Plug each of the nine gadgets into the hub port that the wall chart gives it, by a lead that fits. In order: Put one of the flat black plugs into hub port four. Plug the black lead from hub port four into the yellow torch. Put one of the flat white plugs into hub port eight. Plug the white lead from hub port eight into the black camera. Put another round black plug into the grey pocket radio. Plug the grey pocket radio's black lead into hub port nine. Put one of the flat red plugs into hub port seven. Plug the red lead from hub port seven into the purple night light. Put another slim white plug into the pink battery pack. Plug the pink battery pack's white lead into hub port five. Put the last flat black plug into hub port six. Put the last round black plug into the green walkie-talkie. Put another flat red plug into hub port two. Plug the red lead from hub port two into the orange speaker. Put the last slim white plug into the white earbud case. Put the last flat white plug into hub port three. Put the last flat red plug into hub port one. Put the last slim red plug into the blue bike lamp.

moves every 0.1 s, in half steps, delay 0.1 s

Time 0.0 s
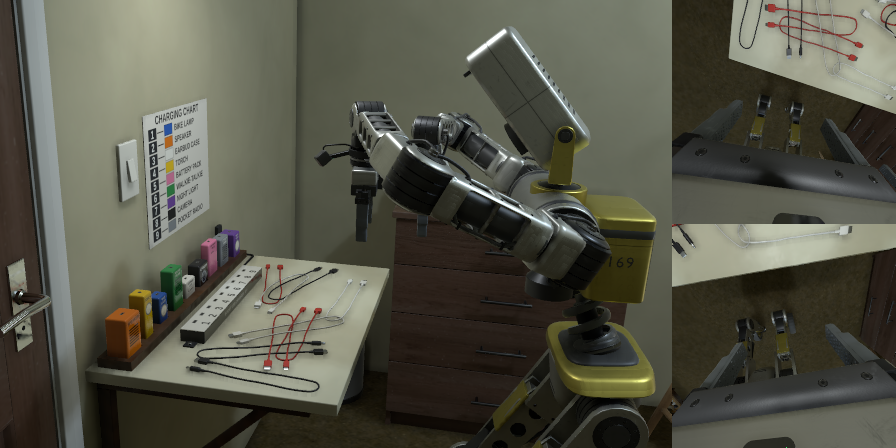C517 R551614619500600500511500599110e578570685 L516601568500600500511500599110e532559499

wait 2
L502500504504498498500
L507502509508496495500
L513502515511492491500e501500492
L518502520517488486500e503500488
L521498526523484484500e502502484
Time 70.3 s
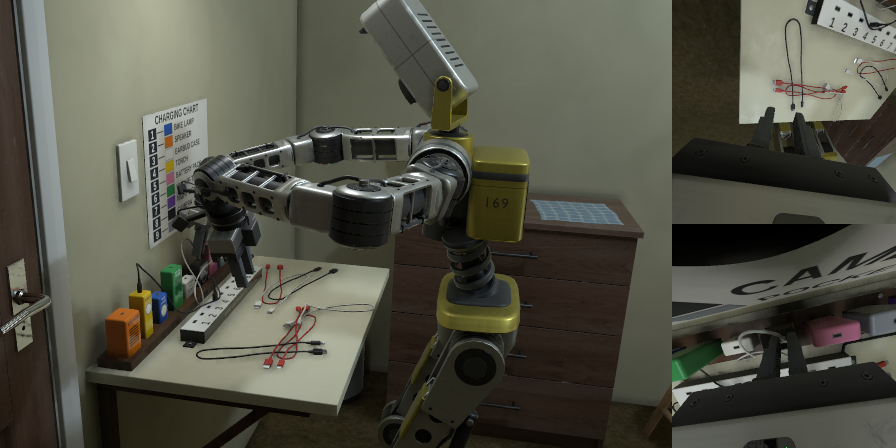C517 R417646652478597505519499598011e496579675 L462618544517593532518465592026e511569483

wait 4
R500496500
R500492500500500502500
R498492498504500518500e507480533
R499494494509500533500e515470553
R503498492510500541500
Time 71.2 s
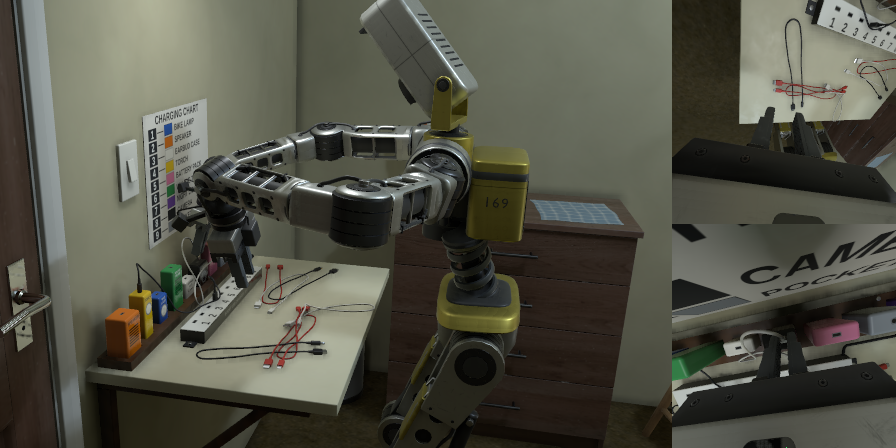C517 R417645652470595508520498598011e496577677 L462618544517593532518465592026e511569483

R505498489508498543500
R505500489508498545500
R503498490508500543500
R503502492505500528500e503498506
hold
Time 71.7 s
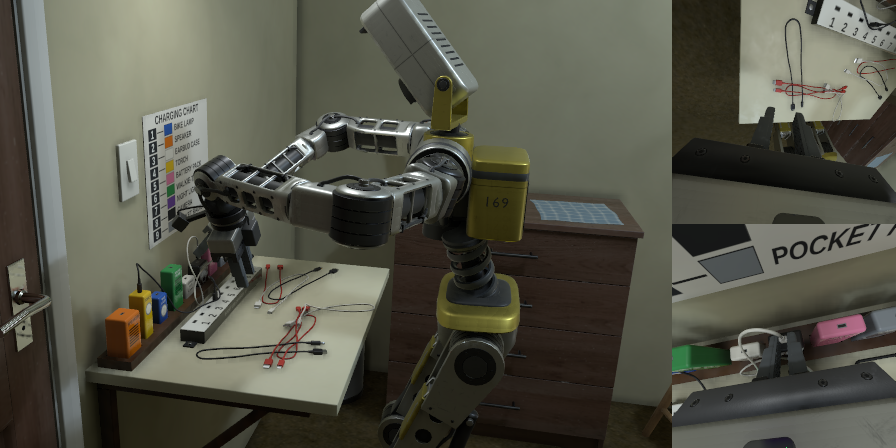C517 R419644649436576514519498598011e500573688 L462618544517593532518465592026e511568483

R498502500
R498504500
R500506500
R500508500
R502514500
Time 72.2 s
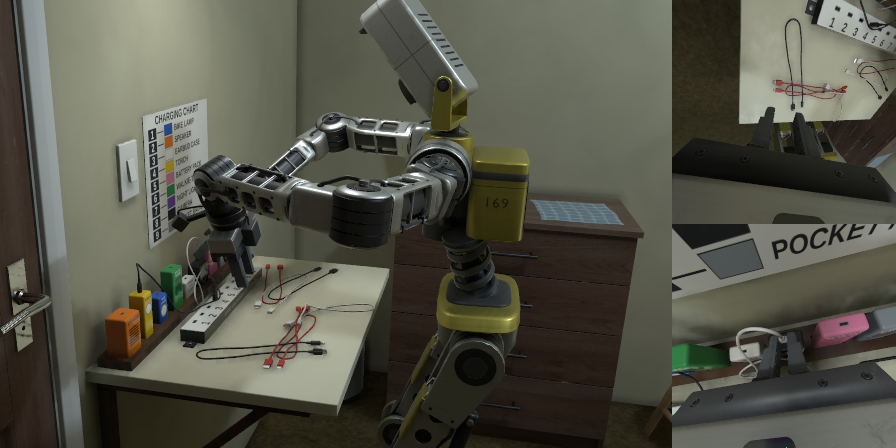C517 R418645649435574515520498598011e500573688 L462618544517593532518465592026e511569483

R502518500
R504524500
R504530500
R506532499
R506530499
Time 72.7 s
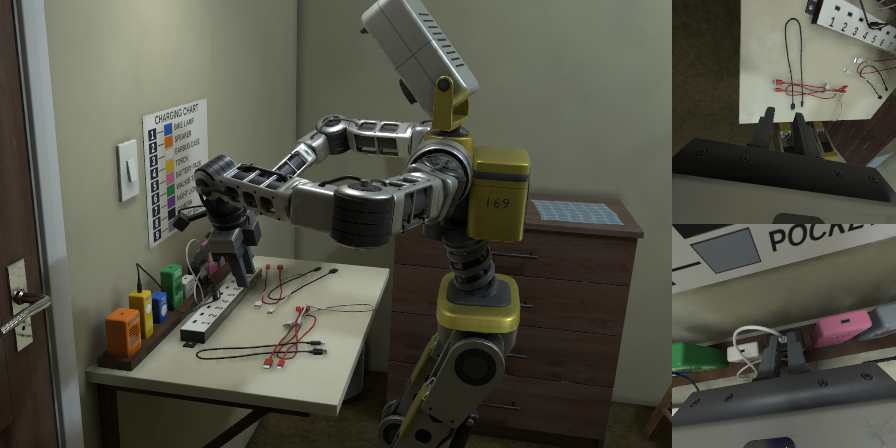C517 R418647649433573515520498598011e500575687 L463618544516593532518465592026e511569483

R506528499
hold
R504516500
R500506500
R500502500
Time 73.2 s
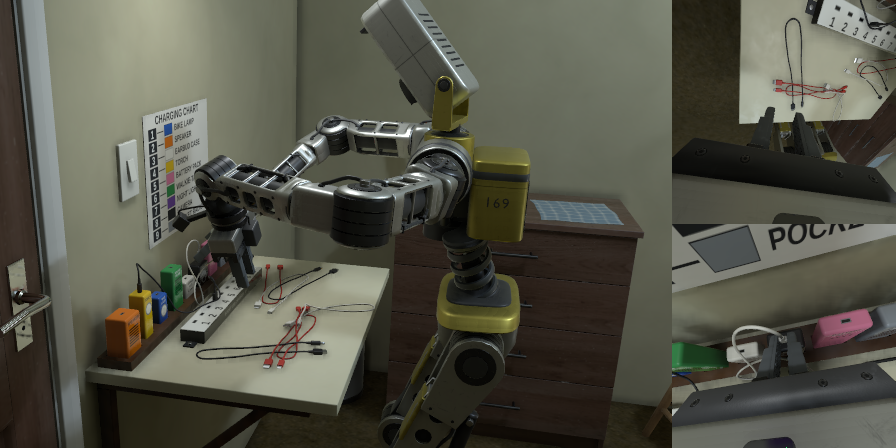C517 R418647649434573515520498598011e500575688 L462618544517593532518465592026e511569483

hold
hold
R500502500500500500510
hold
hold
